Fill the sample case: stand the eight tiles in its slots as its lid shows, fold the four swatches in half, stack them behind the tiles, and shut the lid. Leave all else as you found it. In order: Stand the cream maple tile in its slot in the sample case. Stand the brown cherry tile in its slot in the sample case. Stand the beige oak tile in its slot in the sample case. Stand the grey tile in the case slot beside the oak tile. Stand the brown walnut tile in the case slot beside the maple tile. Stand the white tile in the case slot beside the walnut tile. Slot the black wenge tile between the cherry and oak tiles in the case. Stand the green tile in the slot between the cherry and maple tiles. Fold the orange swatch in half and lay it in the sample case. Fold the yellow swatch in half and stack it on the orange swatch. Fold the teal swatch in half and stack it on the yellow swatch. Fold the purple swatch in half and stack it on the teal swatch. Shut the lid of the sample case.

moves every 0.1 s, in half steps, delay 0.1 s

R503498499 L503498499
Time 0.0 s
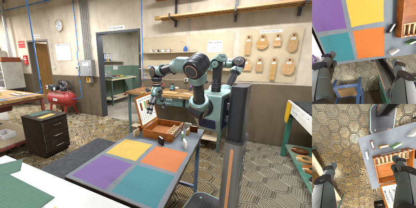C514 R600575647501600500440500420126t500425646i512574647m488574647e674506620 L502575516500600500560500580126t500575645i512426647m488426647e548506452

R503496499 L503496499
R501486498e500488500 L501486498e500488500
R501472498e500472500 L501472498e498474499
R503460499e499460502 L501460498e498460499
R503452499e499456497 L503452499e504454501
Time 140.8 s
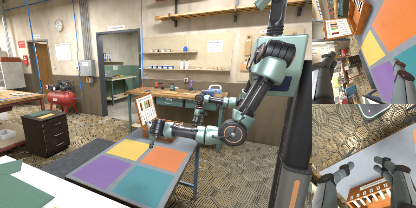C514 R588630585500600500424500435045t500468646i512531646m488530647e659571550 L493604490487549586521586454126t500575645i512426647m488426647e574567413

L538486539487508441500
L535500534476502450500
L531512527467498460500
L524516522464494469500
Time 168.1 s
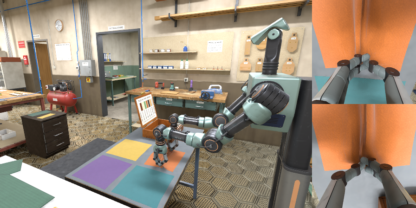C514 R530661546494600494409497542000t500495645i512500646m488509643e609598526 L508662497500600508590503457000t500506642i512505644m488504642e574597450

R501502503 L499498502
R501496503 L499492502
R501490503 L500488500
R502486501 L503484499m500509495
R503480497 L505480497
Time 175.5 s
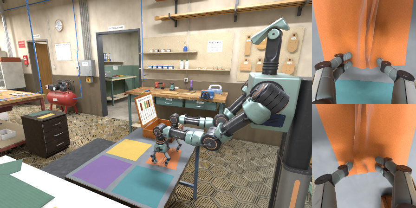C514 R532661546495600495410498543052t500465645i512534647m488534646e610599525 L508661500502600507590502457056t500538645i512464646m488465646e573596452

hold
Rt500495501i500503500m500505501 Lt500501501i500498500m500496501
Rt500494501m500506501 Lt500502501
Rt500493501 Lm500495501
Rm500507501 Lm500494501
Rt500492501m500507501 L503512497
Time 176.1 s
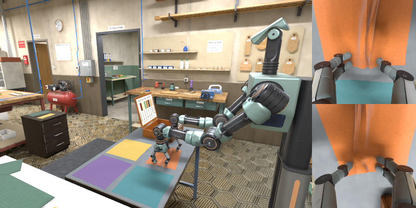C514 R532661546496600495410498543054t500464645i512537647m488534646e610598525 L508661500502600507590502457057t500538646i512462646m488464647e573596452

Rm500508501 Lt500502500
R505510497t500488501i500503500m500512501 Lt500505500i500498500m500491500
Rt500487501m500513501 Lm500490500
Ri500503500m500513501 Lt500506500
Rt500489500 Lm500492500
R508512496t500487500i500504500m500512500 Lt500508501i500497500m500492500
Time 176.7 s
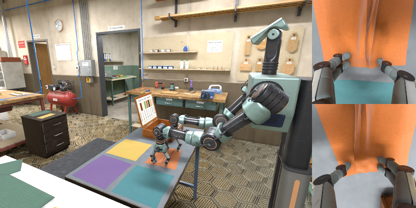C514 R532661546495600495410498543064t500459646i512539647m488540647e610599525 L508661500501600507590502457062t500539645i512461646m488459646e573596452

Rm500512500 Lt500509501
Rm500512500 L504510495t500510501
Rt500494500i500498500m500504500 Lm500503500
Rt500507500i500491500m500492500 Lt500510500m500506500
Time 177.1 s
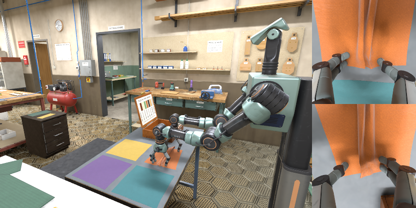C514 R532661546495600495410498543073t500454646i512543647m488546647e610599525 L508661500501600508590502457068t500541645i512458646m488452647e573596452

Rt500519498i500484498m500483499
Rt500526495i500480496m500477497 Lt500510500
Rt500522496i500486497 Lm500502500
Rt500510498i500495499m500486498 Lt500511500i500498500m500499500
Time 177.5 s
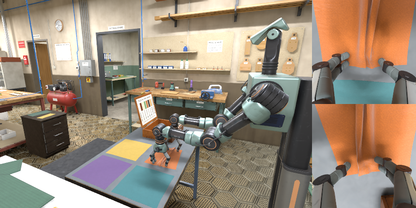C514 R532661546495600495410497543042t500471643i512525644m488537646e611599525 L508661500501600508590502458068t500543645i512458646m488457647e573596451

R510508495t500492502i500509502m500498501 Lm500499500
Rt500480504i500520503m500509502 L508510494t500510501
Rt500478503i500522502m500511502 Lm500498500
Rt500479502i500515501m500512501 Lt500506500i500501500m500501500
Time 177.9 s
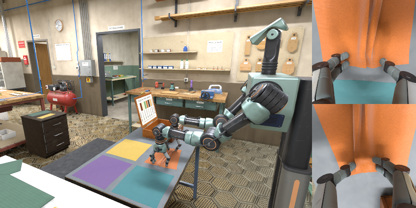C514 R532661546495600495410497543049t500469644i512535646m488537646e611599524 L508661500501600508590502457072t500546645i512457646m488457646e573596451

Rt500479501m500511500 Lt500497500i500505500m500505500
Rt500481500m500510500 Lt500490499i500510499m500510499
Rt500483500m500508500 Lt500485499i500512499m500513499
Rt500485499m500506500 Lt500488499i500508499m500512499
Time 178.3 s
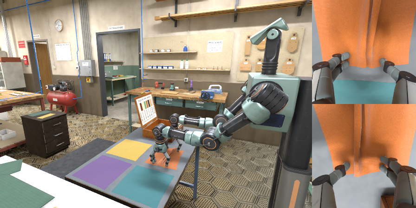C514 R532661546495600495410498543076t500453645i512545647m488546646e611599525 L508661500502600507590502457066t500544645i512463646m488459646e573596451

Li500504500m500508500
Rt500492499i500503500m500506500 Lt500494500i500500501m500503500
R503508499t500496500 L498510499t500500501i500494501m500496501
Rt500499501 Lt500505501i500488501m500490501
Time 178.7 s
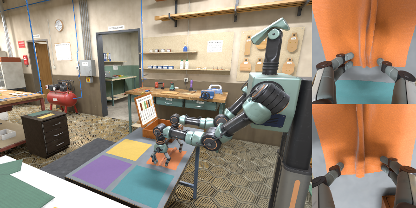C514 R533661545495600495410497543089t500442644i512546647m488549646e611599524 L509661499502600507590502457055t500539645i512468646m488467646e573596451

Rt500502501 Lt500507501i500487500m500488501
Rt500504501 Lt500508501i500491500m500487501
Rt500508501i500498500m500498501 Lt500508500m500488500
Rt500514501i500494500m500493501 Lt500508500m500490500
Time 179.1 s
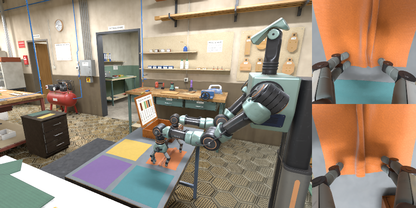C514 R533661545495600495410498543089t500442645i512548647m488549646e611599524 L508661500501600507590502457069t500542645i512456647m488457647e573595452

Rt500519500i500490499m500489500 Lt500508500m500493500
R503510499t500519500i500491500m500488500 Lt500509500m500497500
Rt500514500i500495500m500490500 Lm500501500
Rt500509500i500499500m500493500 Lt500512500i500498500m500501500
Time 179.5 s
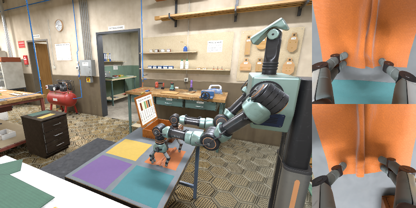C514 R533661545496600495410498543073t500452645i512539646m488546646e611599524 L508661500501600507590502457074t500544645i512455647m488451647e573595452

R505510497t500502500i500506500m500498500 L506510495t500512500
Rt500496500i500511500m500504501 Lt500513500i500498500
Rt500494500i500512500m500506501 Lt500511500m500501500
Rt500493500m500506501 Lt500509500
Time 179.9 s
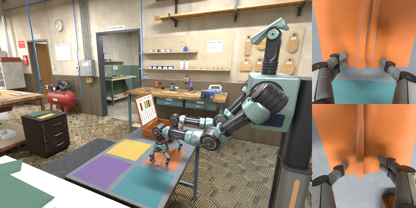C514 R533661545496600495410498543075t500453645i512545647m488546646e611599524 L507661500501600507590502457080t500550645i512453647m488451646e573595452

Rt500492500m500508500 Lm500501500
Rt500492500m500509500
Rt500493500m500510500 Lt500507500
Rt500493500m500509500 Lt500506500
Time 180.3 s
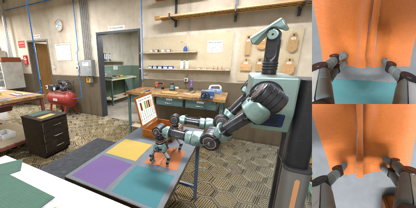C514 R533661545495600495410498543082t500450645i512551646m488548646e611599524 L507661500502600507590502457082t500551645i512453647m488451646e572595452

Rt500493500m500509500 Lm500501500
Rt500494499m500509500 Lt500505500
Rt500493499
Rt500490499i500503500m500510499 Lt500507500i500498500m500499500
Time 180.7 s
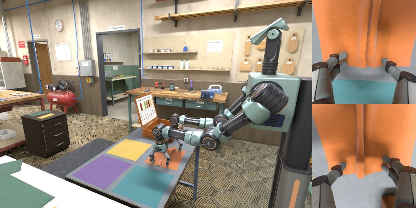C514 R533661545495600495410498543088t500446645i512551646m488552647e611600524 L507661500502600507590502457081t500551645i512453647m488452646e572595452

Rm500510499
Ri500503500m500510499 Li500498500
R507508498m500504500 Lm500499500
Rt500493499i500504500m500505500 Lt500509500i500497500m500496500
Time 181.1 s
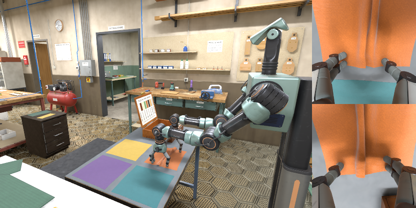C514 R533661545496600495410498543097t500442645i512554647m488559646e611599524 L507661500502600507590501457082t500551646i512451647m488452646e572595452

R508508496m500501500 L506510494
Rt500494500 Lt500510499
Rm500498500 Lm500499500
Rt500495500i500503500m500501501 Lt500510499i500498500m500498500
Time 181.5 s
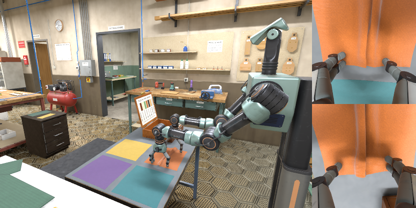C514 R533662545496600495410498543104t500438645i512557647m488561646e611599524 L507661500502600507590501457088t500553646i512449647m488448646e572595451

R508508496t500495500m500501501
Lt500508499i500498500
Rm500500501 L506510495
Rt500494499i500504500m500502500 Lt500508499i500497500m500498500
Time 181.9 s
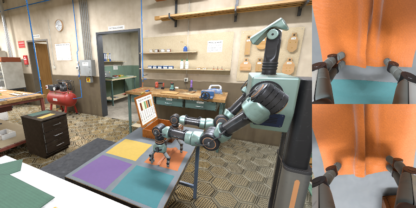C514 R533661545496600495410498543107t500436645i512559647m488562647e611600524 L507661500502600507590502457092t500557645i512447647m488447646e572595451

Rt500494499m500503500 Lm500497500
hold
Ri500501500 Lm500497500
R507508498t500494499i500503500m500506499 Lt500506499i500498500m500495500
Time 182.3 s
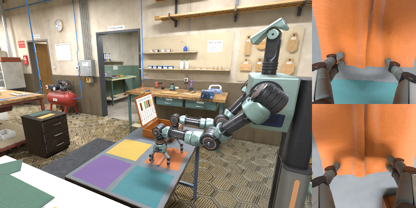C514 R533661545495600495410498543113t500433645i512563647m488563647e612600524 L507661500502600507590502457097t500559645i512445647m488446647e572595451

Lm500494500
Lm500494500
Rt500497500 Lm500494500
Rt500496500i500503500m500505500 Lt500505500i500497500m500496500
R505508497t500497500 L504508495t500504500m500497500
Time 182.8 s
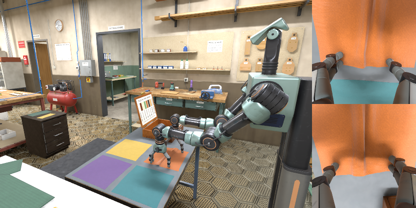C514 R533662545496600494410499543119t500431645i512566647m488567646e612600524 L507661500501600507590502457102t500562645i512443647m488442647e573596451

hold
R508508496t500498500 Lt500503500m500501500
Rt500496500i500503500m500503500 Lt500504500i500498500m500498500
R508508496t500497500 L504510495
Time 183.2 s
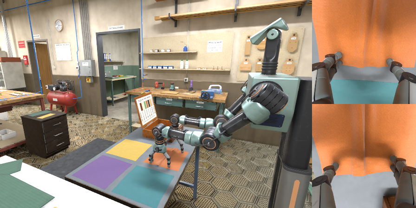C514 R533661545496600494410499543123t500430646i512569647m488572646e611600524 L507661500502600507590501457105t500563645i512441647m488440647e572595451

Rm500501500
Rm500498500 L506510495499500502500
Rt500494499i500503500m500500501 Lt500505499i500497499m500497499
Rt500495499
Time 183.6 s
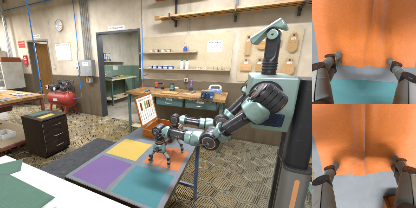C514 R533661545496600494410499543126t500430647i512573646m488574646e611600524 L507661500502600507591501458109t500564645i512438647m488438647e572595452

Rm500501500 Li500498500
R510510495t500496499 Lm500499500
L506508494
Lm500501500
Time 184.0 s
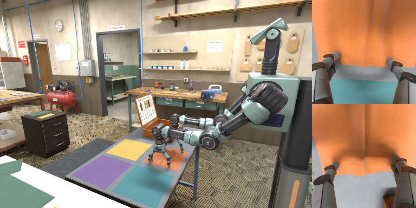C514 R533661545496600494410499543126t500430647i512574646m488574646e612600524 L507661500502600507591501458111t500564645i512437647m488436646e572595452

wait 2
R508500496499500504500t500495498 L506500494504502499500
R509490497494500506500t500494498 L506488494507502498500
R507478498494500506500 L504476495507500498500t500503500
R503468499496500505500t500503500i500495500m500495500 L503468499506500500500t500495501i500504500m500506501
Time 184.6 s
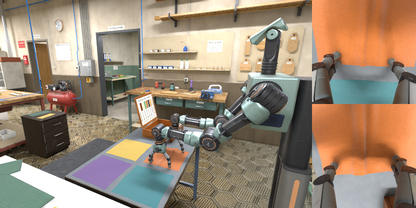C514 R534660545495599491410499543126t500426646i512574646m488574646e613601524 L507660499503599510590501457114t500568645i512437647m488437646e573597450

R502474501t500512500i500488500m500487500 L503474499t500485501i500512500m500514501
R502482501t500512500i500488500m500488500 L503484499
Rt500510500i500489500m500489500 L502492501t500490500i500511500m500512500
R499496502t500507500i500489500m500489500 L504496501t500495500i500512500m500511500
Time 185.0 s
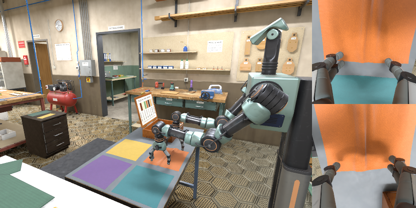C514 R534656545493599490410498543108t500437646i512562647m488562647e614601524 L507656499503599512590502457090t500555646i512447647m488449647e573597450

Rt500505500i500489500m500488500 Lt500496500i500512500m500511500
Rt500505500i500489500m500488500 Lt500494500i500512500m500512500
R502498501t500506500i500489500m500488500 Lt500491500i500512500m500512500
Rt500507500i500489500m500488500 L505498497t500490500i500512500m500511500
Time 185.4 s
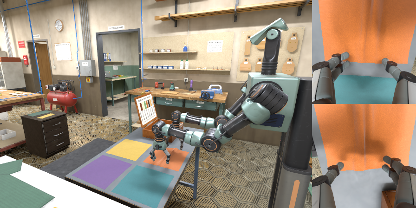C514 R534656545493599490410498543088t500444646i512550647m488548647e613601524 L508656499503599512590502457071t500549646i512461647m488462647e573597450

R501498503t500508499i500489500m500488500 Lt500490500i500505500m500505500
Rt500509499i500488500m500488500 Lt500491500i500505500m500504500
Rt500509500i500488500m500489500 L502498501t500489500
R500498500t500509500i500495500m500495500 Lt500495499i500507499m500506499
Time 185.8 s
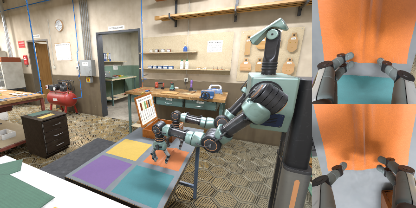C514 R534656546493599490410498543065t500453645i512536647m488534647e613601525 L508656499504599512590502457051t500538646i512469647m488470647e574597450

R501498503502500501500t500509500i500495500m500496500 Lt500497500i500501500m500501500
R501498503t500511500i500497500 L503498499t500495499i500503499m500503499
Rt500502499i500496499m500497499 L504498499t500497500i500498500m500498500
Rt500509498i500490498m500491498
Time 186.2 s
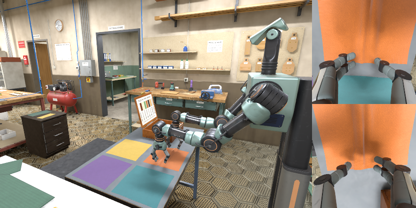C514 R534656546493599491410498543048t500465646i512530647m488530647e613601525 L508656499503599512590502457041t500531645i512473646m488473646e574597450

R502498501501500498500t500505500i500499500m500499500 L504498499499500502500
R499498502t500509499i500495499m500495499
Rt500501501i500504501m500504501
R501498503
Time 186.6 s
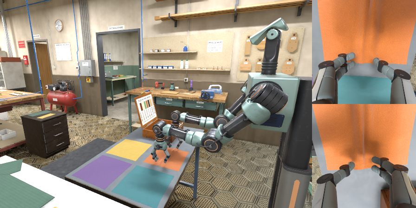C514 R534656546494599491410499543036t500472645i512525646m488525646e612600525 L509656499503599511590502457042t500530645i512471646m488471646e575598450

hold
R502498501 L505498497
R502498501502500501500 L505498497498500499500
L504500499
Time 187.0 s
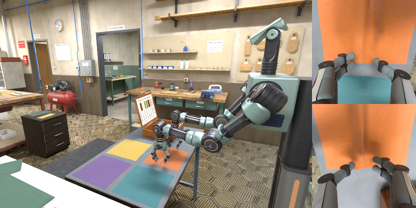C514 R533656547494599491410498543041t500470645i512529647m488528647e612600525 L509656499503599511590502457042t500530645i512471646m488471646e575598450

R502498501
L504498499
R499498502
hold
